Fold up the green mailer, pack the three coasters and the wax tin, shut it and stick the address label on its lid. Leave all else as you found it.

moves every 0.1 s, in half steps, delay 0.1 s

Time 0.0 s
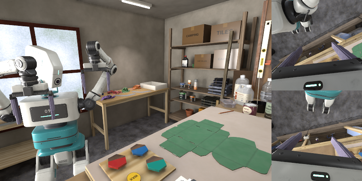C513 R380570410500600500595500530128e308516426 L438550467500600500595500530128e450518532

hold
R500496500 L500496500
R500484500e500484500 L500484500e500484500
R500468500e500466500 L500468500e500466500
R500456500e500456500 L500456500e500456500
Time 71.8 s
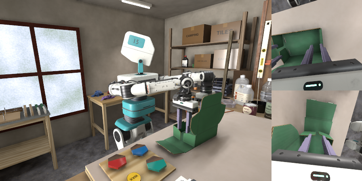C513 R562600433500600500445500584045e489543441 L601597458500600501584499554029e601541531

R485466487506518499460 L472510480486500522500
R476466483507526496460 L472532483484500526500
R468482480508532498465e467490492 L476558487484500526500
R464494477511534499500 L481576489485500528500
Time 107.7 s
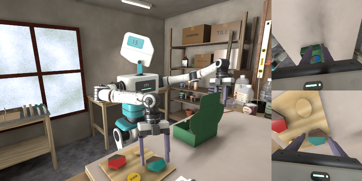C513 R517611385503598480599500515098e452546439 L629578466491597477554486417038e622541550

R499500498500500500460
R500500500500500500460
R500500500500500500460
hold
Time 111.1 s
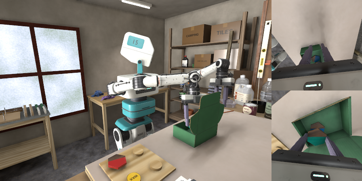C513 R580596438501598479600500506077e505536459 L630578466491597477554486417038e622541550

hold
R500500500
hold
R500516500
R500546500
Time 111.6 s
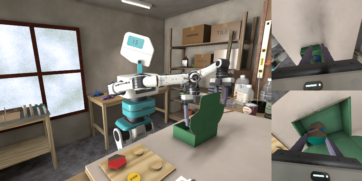C513 R580596438501598479600500506077e505536459 L629578466491597477554486417038e622540550

R499568498
R500572500
R500558500
R501534502
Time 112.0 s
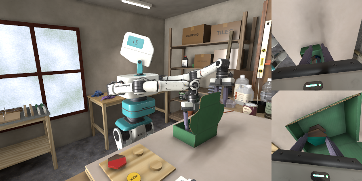C513 R580608438501598479600500506077e504543457 L629578465491597477554486417038e622541550

R500516500500500500510e503502501
hold
hold
hold
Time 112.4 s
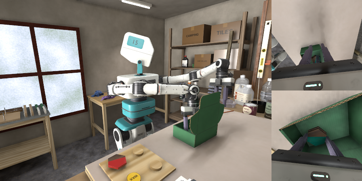C513 R580613438501598479600500506077e504544457 L629578466491597477554486417038e622541550

hold
hold
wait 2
R500456500
R497414499500500500511
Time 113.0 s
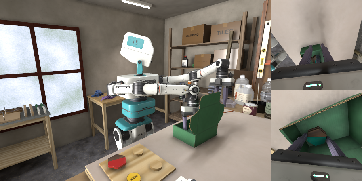C513 R580613438501598480600500506087e504544457 L629578465491597477554486417038e622541550

R487400495
R471414490
R441446475500496500500e441462471
R415478463500494500500e412476452
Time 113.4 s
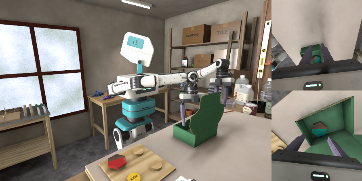C513 R576593437502598479600500507098e502536457 L630578466491597477554486417038e622541550

R403496461500494500500e399490449
R403500461501494502500e401500457
R404502462501494502500e405502466
R404502462501496502500e405502475
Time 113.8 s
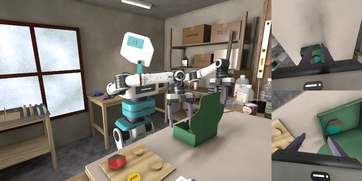C513 R555592428503598479599500512098e481533447 L629578466491597477554486417038e622541550

R403502461501496502500e406504481
R406504457501496502500e409510487
R407508456501496502500e412514492
R407512456e414518497
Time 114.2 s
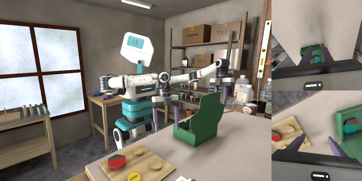C513 R534592419504598479599500515098e460534442 L629578466491597477554486417038e622541550

R406512454501498502500e419518502
R408512454e423518506
R408512454500498500500e427514511
R409512455
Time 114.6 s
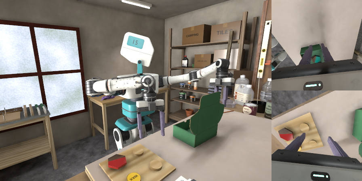C513 R514595408504598480599500517098e442538442 L629578466491597477554486417038e622541550

R407510456498498501500
R406510454499498503500
R408512454501498502500
R408512454
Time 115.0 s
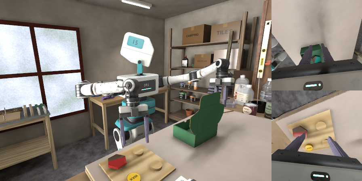C513 R494597398504598479598500519098e426542445 L629578466491597477554486417038e622541550

R406512454500498500500
R413510458e458508523
R447506474e478502513
R485500492
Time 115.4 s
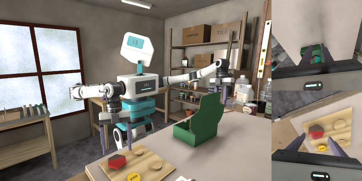C513 R475600389505598480598499520098e416546450 L629578465491597477554486417038e622541550

R500500500499500503500
hold
R500506500
R503534501
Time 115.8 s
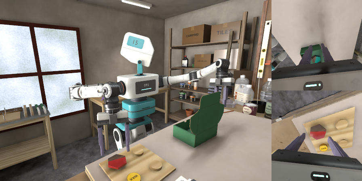C513 R474600388504598480598500520098e415546450 L629578466491597477554486417038e622541550

R504564505
R502556504
R501532502
hold
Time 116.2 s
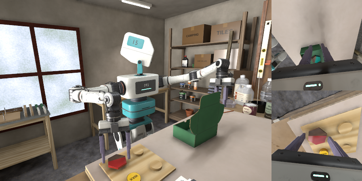C513 R475610389504598480598500520098e414549450 L629578465491597477554486417038e622541550

hold
hold
R500500500500500500460
R500502500500500500460
R500502500500500500460
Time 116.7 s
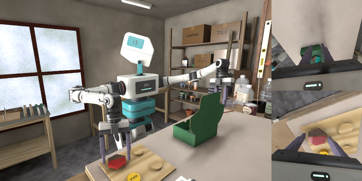C513 R475611389504598480598500520098e414549450 L629578466491597477554486417038e622541550

R500500500500500500460
R500500500500500500460
R500500500500500500490
R500500500500500500490
R500500500500500500490
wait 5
R512458505
R526424512500502500500
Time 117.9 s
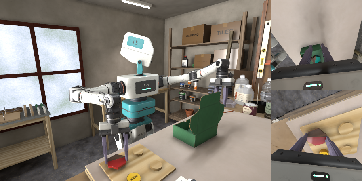C513 R475611389504598479598500520077e414549450 L629578466491597477554486417038e622541550

R555434526e532472484
R582468540500504500500e540470482
R594486546e553478476
R596488546502504499500e557484476
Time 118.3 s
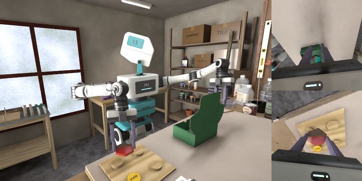C513 R486599395504598479598500518077e420544448 L629578466491597477554486417038e622541550

R597488548e563480478
R594488547500502500500e565480482
R594486546500504500500e574478484
R596486546e576480487
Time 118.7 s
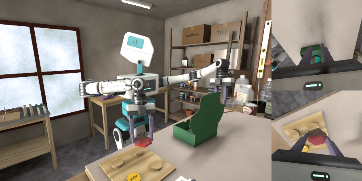C513 R507596405503598479599501516077e434540443 L629578466491597477554486417038e622541550

R596486546499504498500e581480492
R596488546499504498500e581484496
R595488545e585484501
R595490545502502499500e589488505
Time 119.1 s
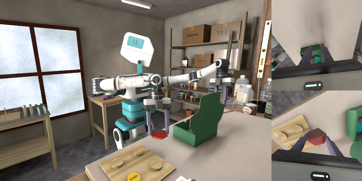C513 R528593416502598479599501513077e452535441 L629578466491597477554486417038e622541549

R597492544500504500500e593490512
R598496541499504498500e594490519
R600498540499504498500
R599500538
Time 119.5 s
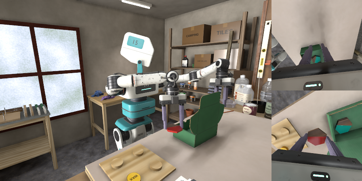C513 R549592425501598479600501510077e473533444 L629578465491597477554486417038e622541549

R599500538499502498500
R597502539499504498500
R588516535499504498500
R571528527e570514544
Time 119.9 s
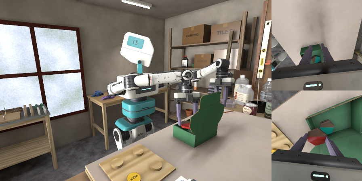C513 R570592434501598480600501507077e495534453 L629578465491597477554486417038e622541550

R541520516
R513506505499500498500
hold
hold
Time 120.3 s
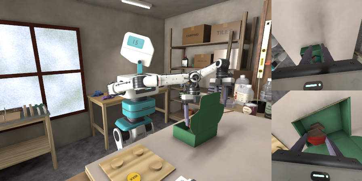C513 R580596439501598479600500506077e505536460 L630578466491597477554486417038e622541550

R500526500
R500552500
R499562498
R499558498
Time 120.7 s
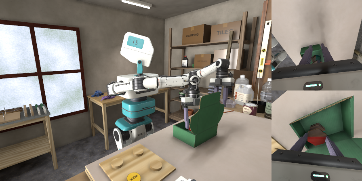C513 R580602439501598479600500506077e505539458 L629578466491597477554486417038e622541550

R500542500
R500522500500500500510
R500508500
R500502500
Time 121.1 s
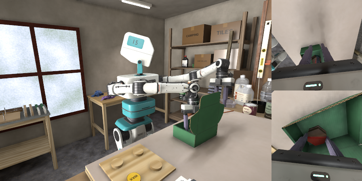C513 R580611438501598479600500506077e504544457 L629578466491597477554486417038e622541550

hold
hold
hold
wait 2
R500458500
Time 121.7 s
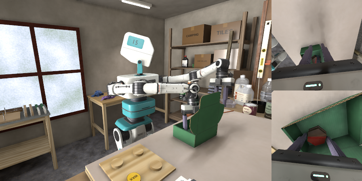C513 R580611438501598479600500506087e504544457 L629578466491597477554486417038e622541550

R497416499500500500487e499454512
R480406492500498500500
R460424482500496500500
R437456466500492500500
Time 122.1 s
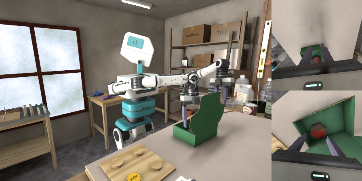C513 R577595437501598479600500507085e503536458 L630578466491597477554486417038e622541550

R417486458500490500500
R408498454500490500500e406494453
R408500454501490502500e408496463
R411502455501490502500e412500470
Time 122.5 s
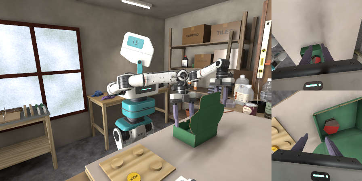C513 R560591427504598479599500514074e485533448 L629578465491597477554486417038e622541550

R413502454501490502500
R415504448501492502500
R418506442501494502500
R425510434500494500500
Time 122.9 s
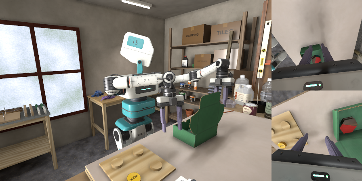C513 R541592416505598479598500521074e466534442 L629578466491597477554486417038e622541550

R429514428e446510495
R433516426501496502500
R433514426
R433514426500496500500
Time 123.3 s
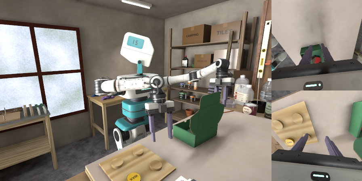C513 R526595401505598480597500525074e453537441 L629578466491597477554486417038e622541550

R433514426498496501500
R433514426498496501500
R433514426500496500500e480510501
R433514426500496500500e486504503
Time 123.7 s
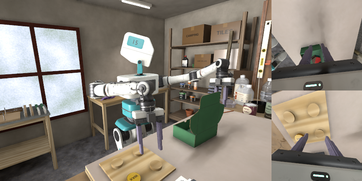C513 R511598384506598481596500528074e446542440 L629578466491597477554486417038e622541550

R431514427498496501500
R433514426498496501500
R438512432
R462508459498498501500
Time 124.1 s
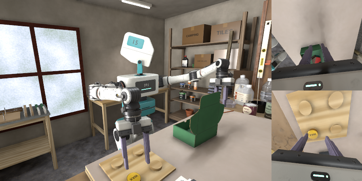C513 R496601368507598481595500531074e445544440 L629578466491597477554486417038e622541550

R487502486
hold
hold
R503536501
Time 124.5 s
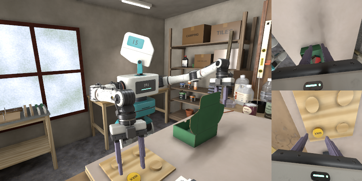C513 R493602365506598480595500532074e447545440 L629578466491597477554486417038e622541550

R504568503
R502560504
R501530502
hold
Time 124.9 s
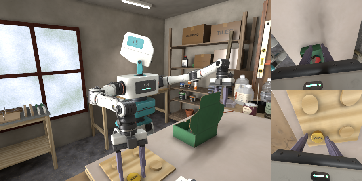C513 R493612365506598480595500532074e445549439 L629578465491597477554486417038e622541550

R500502500
R500502500500500500460
R500502500500500500460
R500500500500500500460
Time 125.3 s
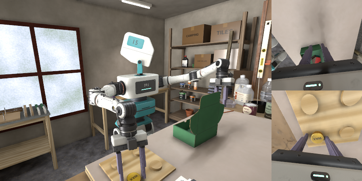C513 R494613365506598480595500532073e445550439 L629578465491597477554486417038e622541550

R500500500500500500460
R500500500500500500490
R500500500500500500490
R500500500500500500490
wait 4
R506460508
R518424518500498500500e504464503
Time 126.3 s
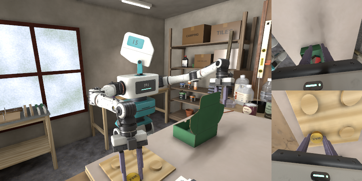C513 R493613365506598480595500532052e445550439 L629578466491597477554486417038e622541550

R540432541500496500500e500464504
R560464564500494500500e492474506
R567482574500494500500
R568484576502494499500
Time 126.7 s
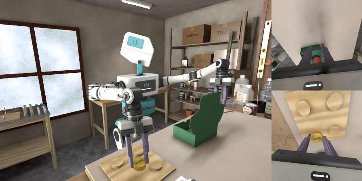C513 R501601374507598480594501534052e444543440 L629578466491597477554486417038e622541550

R571484577502494499500
R570484575502494499500
R570484575502492499500
R570484575502492499500e531482500
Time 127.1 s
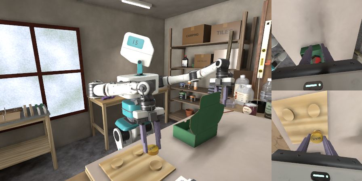C513 R516597390508598480592500538052e446541440 L629578466491597477554486417038e622541549

R570484575502494499500e538478501
R570484575500494500500
R570486575500492500500
R570488575502494499500
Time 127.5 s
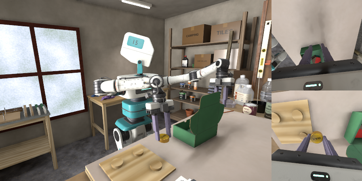C513 R531594407509598481590500543052e454537441 L629578466491597477554486417038e622541549

R573490571502494499500
R577494567500494500500e565484510
R581498565500494500500e570484515
R581500565e573490518
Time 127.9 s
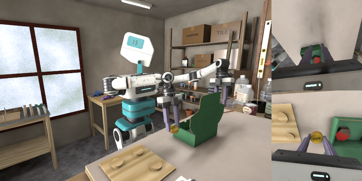C513 R547592423509598481588501547052e466535442 L629578465491597477554486417038e622541550

R580500563502496499500e575496521
R580500563499494498500e575496526
R580500563499494498500e576494532
R580498563499494498500
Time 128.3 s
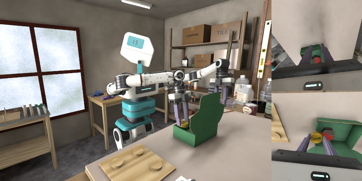C513 R565592437510598482587501550052e483533447 L629578465491597477554486417038e622541550

R580498563500494500500
R580504563500496500500
R572516556501496497500
R559526547501496497500
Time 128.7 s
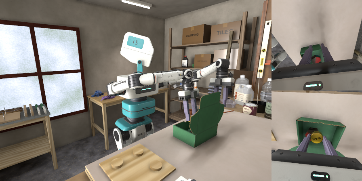C513 R582592452510598482585501553052e501533457 L629578466491597477554486417038e622541550

R533520526
hold
hold
hold
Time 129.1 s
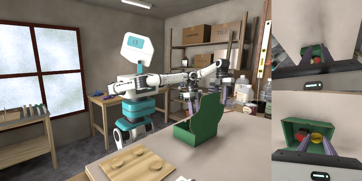C513 R590596458511598483584500555052e508536462 L630578466491597477554486417038e622541550

hold
hold
R500532500e498508496
R500566500
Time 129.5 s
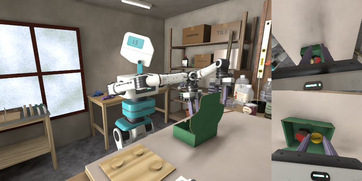C513 R590596458511598483584500555052e508536462 L629578466491597477554486417038e622541550

R498580501
R497574499
R498550501
R500526500500500500510
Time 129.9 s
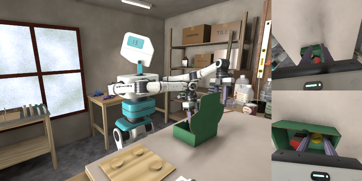C513 R590613458511598483584500555052e507543460 L629578466491597477554486417038e622541550

R500510500498500501508
hold
hold
hold
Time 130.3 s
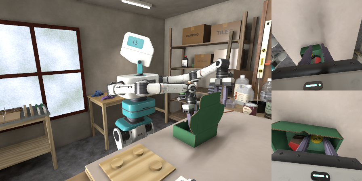C513 R590615458511598482584501555058e508545460 L629578466491597477554486417038e622541550

hold
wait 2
R500454500 L505500488
R497408499500500500478e493450508 L511500477
R492394493499498498500e487440506 L512500474
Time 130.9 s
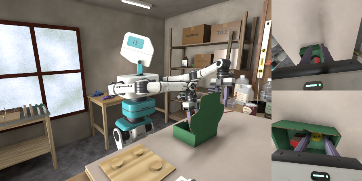C513 R590608458511598482584500555060e508543460 L630578464490597477554486417038e621541548

R482408486499492498500 L512500474
R467438474498480496500 L514502473
R453466463496470493500 L512502474
R444480454494464492500 L506500484497500499500
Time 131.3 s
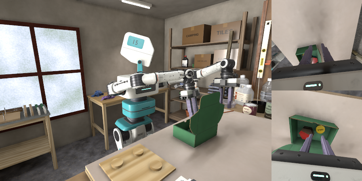C513 R584591454516597482577499563038e502533458 L633578458490597477554486417038e616539541

R440486454494462492500
R440488454495464494500 L503500501
R440488454496464493500e407506465
R439490452496464491500
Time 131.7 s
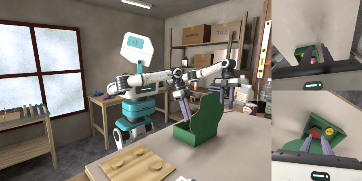C513 R572588444527595484557498582038e482534446 L634578457490597476554485417038e615539539

R439488452494464492500
R445488451495462494500
R451488450495462494500
R462492454494464492500
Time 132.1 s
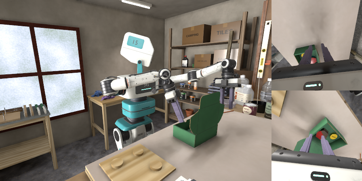C513 R559585433537592489531498595038e462537441 L634578457490597476554485417038e615539539

R473492458494464492500
R480492459494462492500
R483492457494462492500
R483492457494464492500e482510500
